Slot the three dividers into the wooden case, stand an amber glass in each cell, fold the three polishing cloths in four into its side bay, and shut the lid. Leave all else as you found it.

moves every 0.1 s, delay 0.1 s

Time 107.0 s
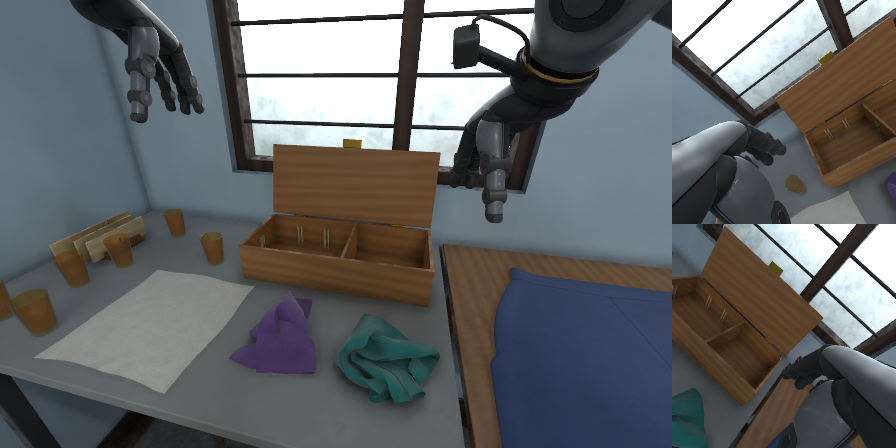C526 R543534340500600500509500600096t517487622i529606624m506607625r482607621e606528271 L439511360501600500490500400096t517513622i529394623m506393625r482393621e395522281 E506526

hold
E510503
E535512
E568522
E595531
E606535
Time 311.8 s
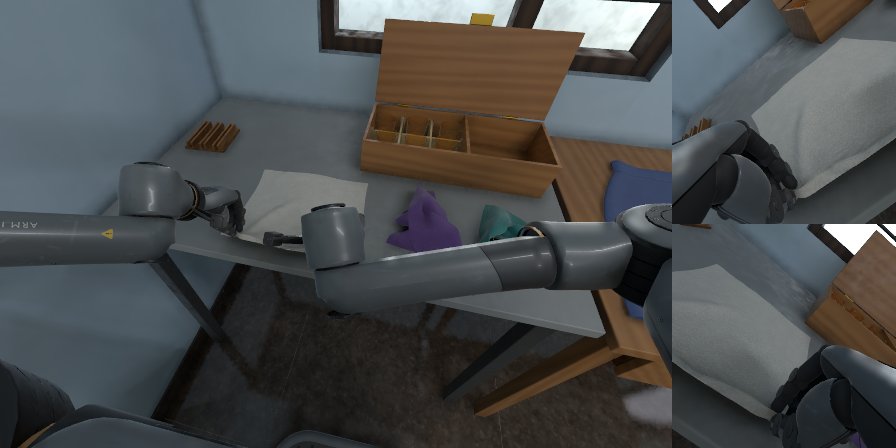C549 R499619337501600505523495597000t518542621i525558625m506555623r486543556e583564293 L444618350500600500477500403000t517457621i524443625m506446623r486457556e379532269 E512549

R502483508499500500500 L502483508
R503480512498500500500 L502481511
R504480514497500501500t502519492 L503480514
R504480516 L504479516
R505480518498500500500 L504480517
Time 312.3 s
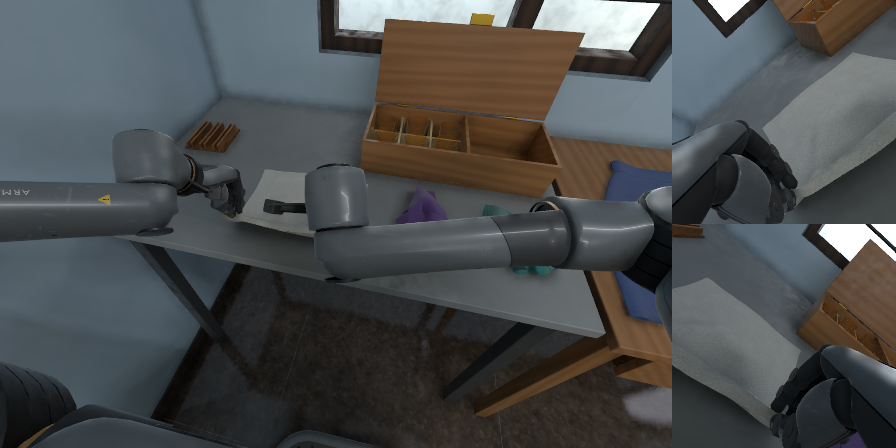C549 R501609343500600502523498597000t519542621i525558625m506554623r486543556e584558294 L446608356500600500477500403000t517457621i524443625m506446623r486457556e380530270 E512549

R505482519t501520491 L504482519t503480491
R505485520 L504485521
R505488522i499485494e499490501 L505488522
R505490523 L506490523501500500500i499514494
R505491521 L505492521t504480491
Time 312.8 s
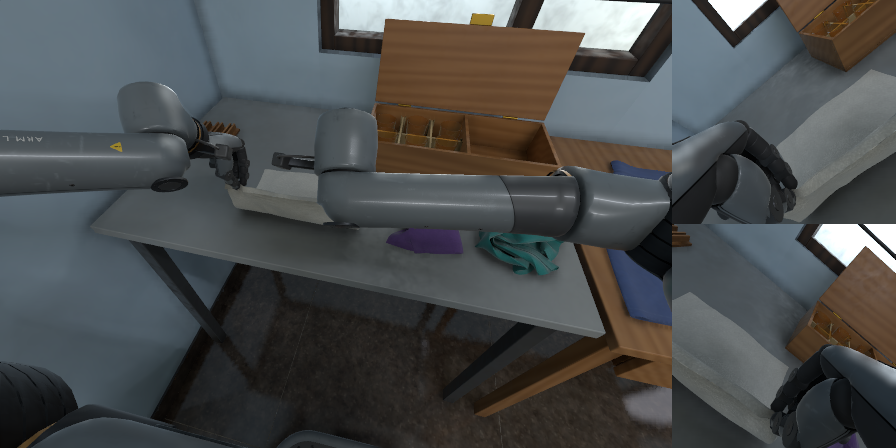C549 R504600354500600500523500597000t519543621i524558625m506551621r486543556e583554295 L448599367500600500476500403000t516456621i524443625m506446623r486457556e384528278 E512549

R504492518 L504493518
R504494514 L503493514
R503496511 L503495511
R502497506 L502497506
hold
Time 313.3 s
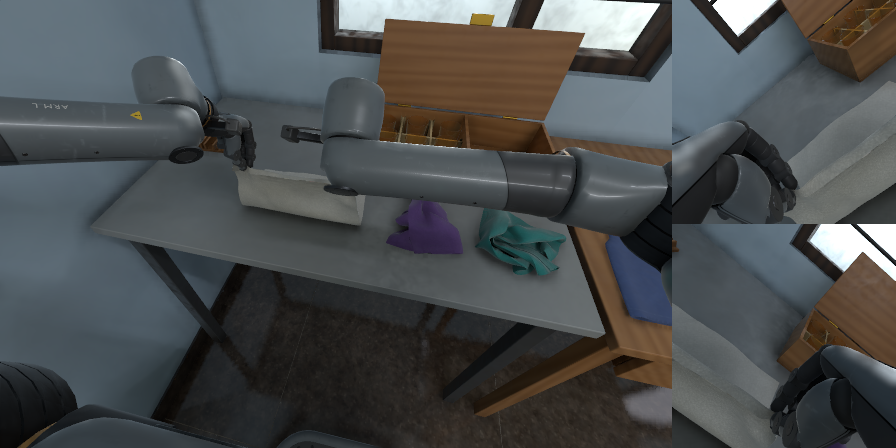C549 R505597362500600500523500597000t519543621i524558625m506551621r486543556e581552295 L451596375500600500477500403000t516456621i524443625m506446623r486457556e387527284 E512549

hold
hold
hold
hold
R501504507 L501504506
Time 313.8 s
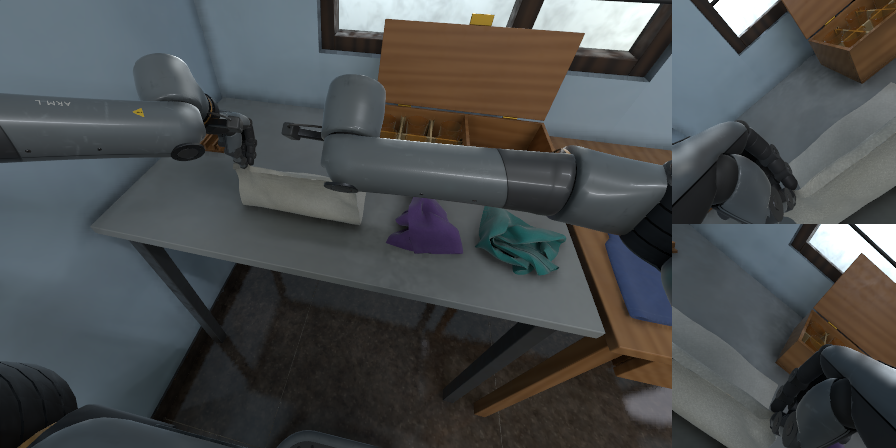C549 R506597362500600500523500597000t519543621i524558625m506551621r486543556e582552295 L451596375500600501477501403000t516456621i524443625m506446623r486457556e387527284 E512549

R503508513 L503508512e509496512
R504511518 L504510517e511498516
R505512520 L504510519
R505512521 L504513519
R504512521 L504513519
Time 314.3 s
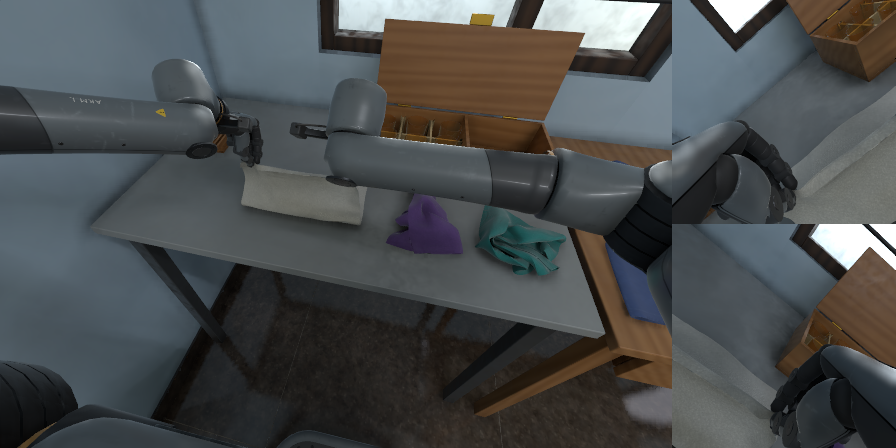C549 R508602372500600499523500597000t519543621i524558625m506551621r486543556e578555296 L453601384500600500477500403000t516456621i524443625m506446623r486457556e392527292 E512549

R504513519 L504513518
R504514518 L504514517
R503515516e492504502 L503515516
R503515515e494502501 L503515515
R503514513 L503515513e511505512
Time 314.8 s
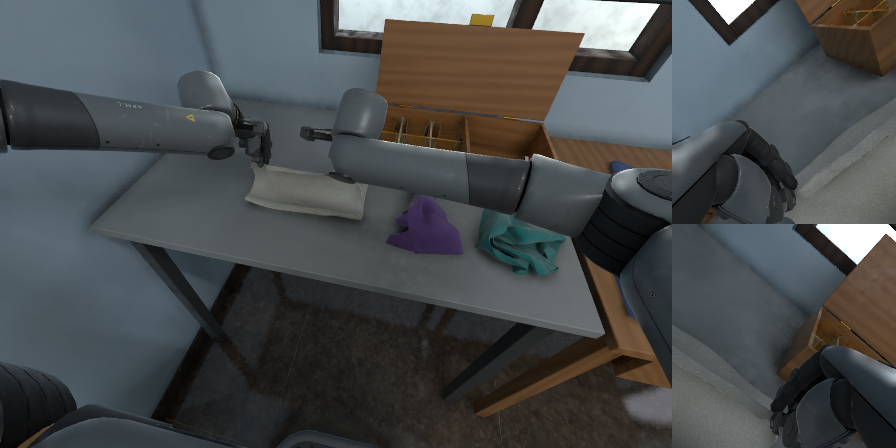C549 R510610382500600500523500597000t519543621i524558625m506551621r486543556e574557298 L455609394500600500477500403000t516456621i524443625m506446623r486457556e398531300 E512549

R503514512 L503514511
R502513510 L503512510
R502514508 L501513507
R502512506 L501512506
R501511504 L501510505
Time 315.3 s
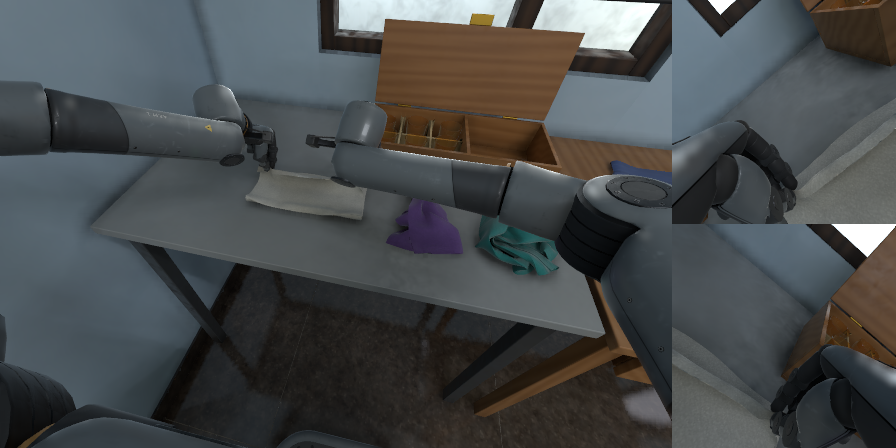C549 R511618387500600500523500597000t519543621i524558625m506551621r486543556e570561298 L456617399500600500477500403000t516456621i524443625m506446623r486457556e403534305 E512549

R501510504 L501509503
R501509503 L500508503
R500507502 L501507502
R500505502 L501505501
R501503501500500501500 L500502501
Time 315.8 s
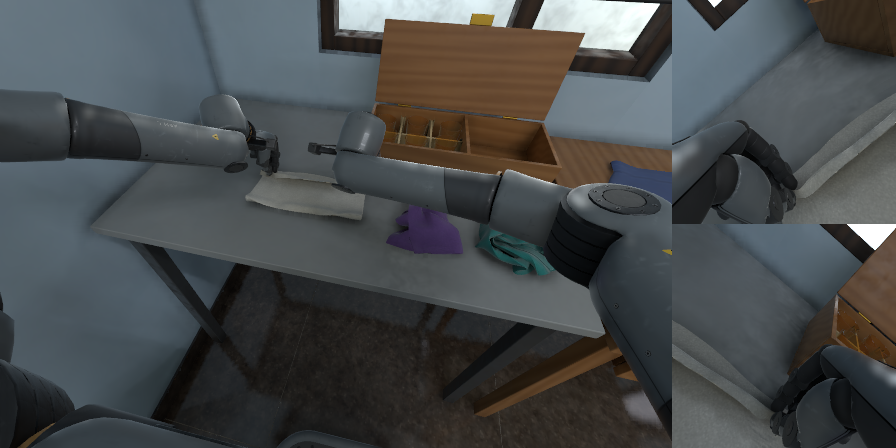C549 R511622389500600500523500597000t519543621i524558625m506551621r486543556e568563298 L456621400500600500477500403000t516456621i524443625m506446623r486457556e404537307 E512549

hold
L500501500
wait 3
Rt501518492m500494497
Rt500510495i499491496m500499499r500499503 Lt502489495i499508497m500504497r500501502
Rt499494501i500503499m500510502r500499505 Lt501506500i500496499m500493500r500503506
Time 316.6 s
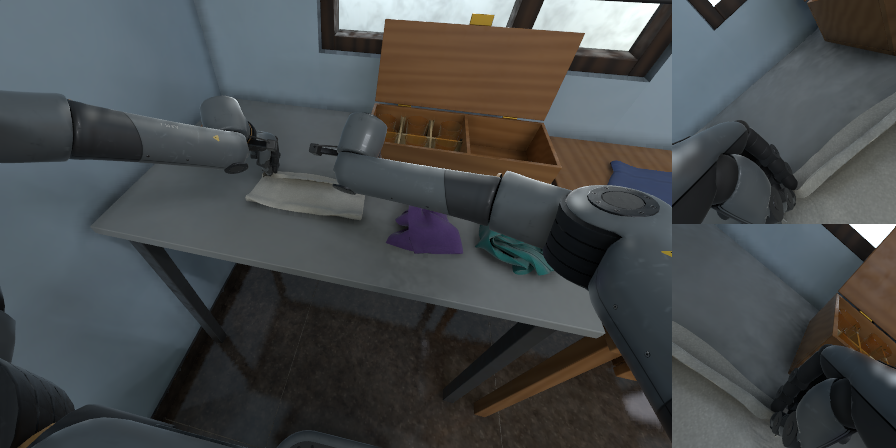C549 R511623389500600500523500597000t519543621i524558625m506551622r486542557e569563298 L456622401500600501477501403000t516456621i524443625m506446623r486457557e404537307 E512549

Rt498482503i501511500m500517503r500496507 Lt500518502i501489500m500486501r500502506
Rt498479503i501512500m500518503r500498507 Lt500521502i501487500m500485501r500501506
Rt499485502r500500506 Li501490501m500490501r500500506
Ri500503500m500504500 Lt500507501i500496501
Rt500499500
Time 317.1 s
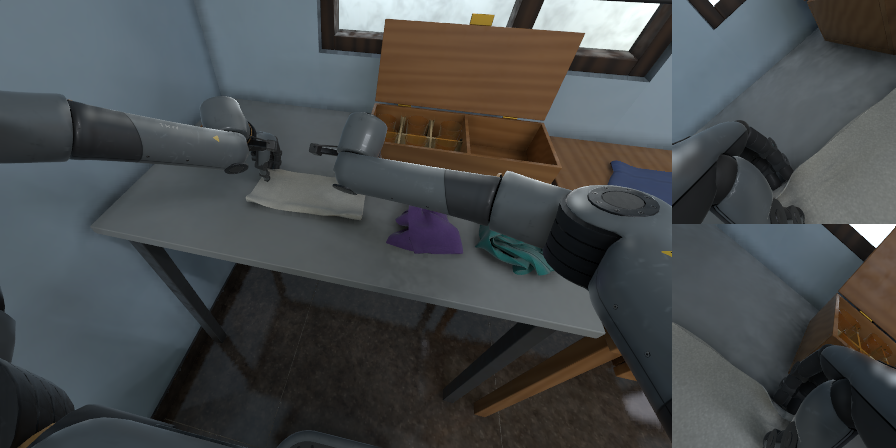C549 R511623389500600500523500597030t517524624i526570624m506570625r487540566e569563298 L456622401500600500477500403030t517477623i526430625m506430624r487460566e404537307 E512549

hold
Lt500499500i500501499
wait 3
R500498501 L500498501
R500495503 L501495502
R501493503 L501493503
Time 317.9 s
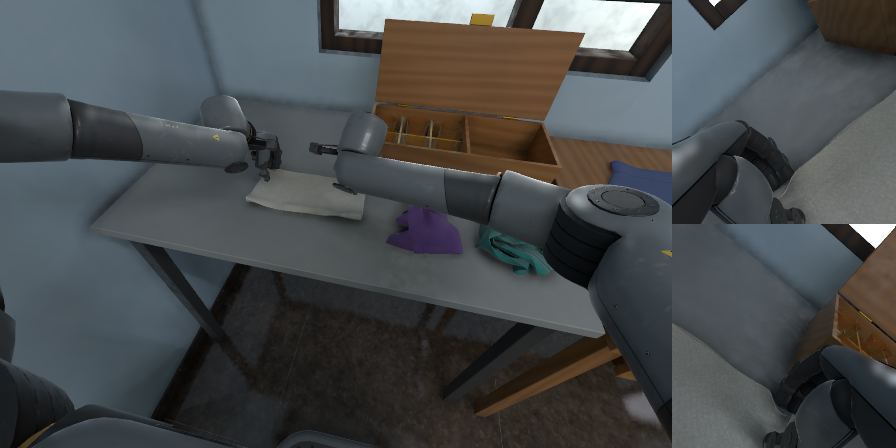C549 R511622389500600500523500597029t517524624i526569624m506570624r487541567e568563298 L456621401500600500477501403030t517476624i526431624m506430624r487460567e405536307 E512549

R501491503 L501491503
R501488502 L501488503
R500485501 L501485502
R501483499 L500484501
R503482496500499500500i500501500 L500484499500501501500
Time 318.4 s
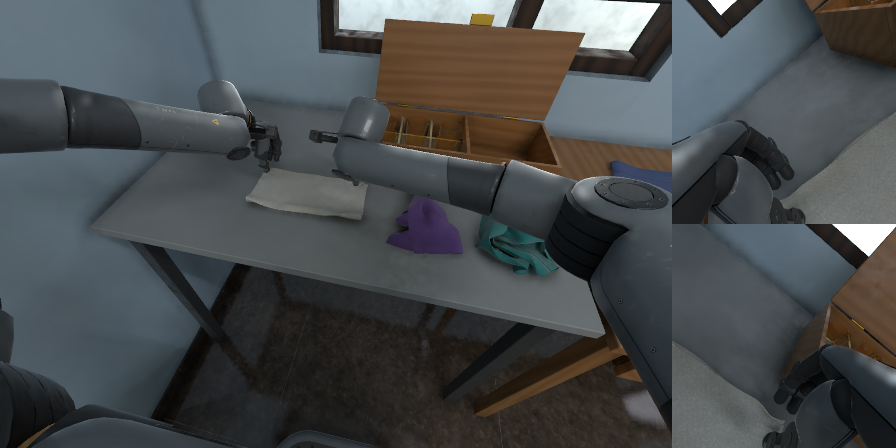C549 R512615390500600500523500597029t517524624i526569624m506570624r487541567e569560299 L457614402500600501477501403030t517476624i526431624m506430624r487460567e405534307 E512549

R505483494500497500500 L499486498500505501500
R509484493500494500500t500499500m500501500 L499488498500510500500t500501500i500499500e499491496
R512486491500491500500e523491494 L498491498500513500500
R514488489500490500500i500501500e525490493 L498494497500516500500m500499500
R515488488500489500500 L498496496499517500500
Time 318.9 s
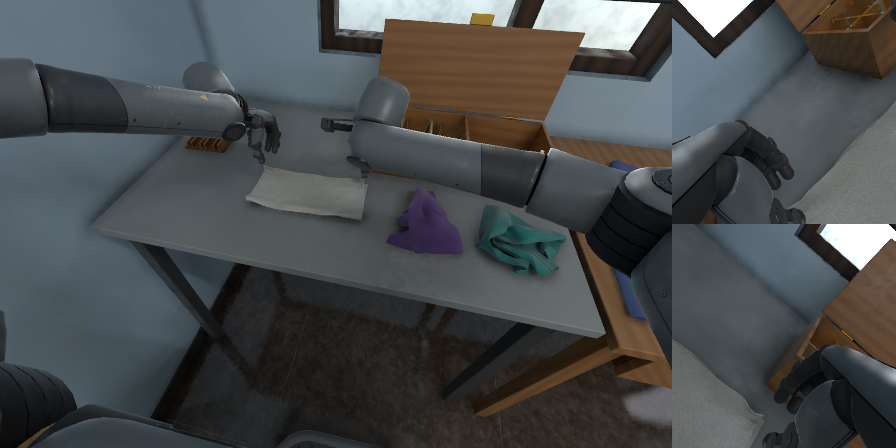C549 R517606386500600500511500599031t517523624i526570624m506570624r487541567e580555296 L456608401500600501458501409031t517477624i526430624m506430624r487460567e403530305 E512549

R516489488500489500500t500499500m500501500 L497497495499517500500t500501500i500499500
R516489488500489500500 L498496496500517500500
R516490487499489500500t500499500i500501500m500501500 L498497496500518500500t500501500i500499500m500499500
R516489488499489500500t500499500 L497498496500518500500
R517489488500489500500t500499500m500501500 L497498496500517500500t500501500i500499500m500499500
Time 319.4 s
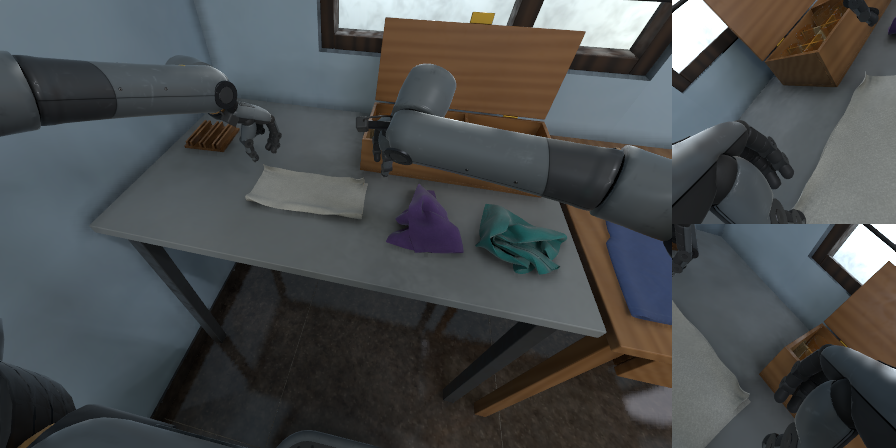C549 R526600379500600500489500599033t517522624i526572624m506572624r487541567e593552289 L454606399500600501430500428033t517478624i526429624m506428624r487460567e401534304 E512549

R517489488500489500500 L498497496500517500500
R517489488500489500500t500499500i500501500m500501500 L499496496499518501500t500501500i500499500m500499500e504505505
R516489488499489500500t500499500 L498497496499518501500e506503506
R516489488499489500500t500498500i500501500m500501500 L498497496500517500500t500501500i500499500m500499500e504506505
R516489488500489500500t500499500 L498497496500517499500t500501500e504509505
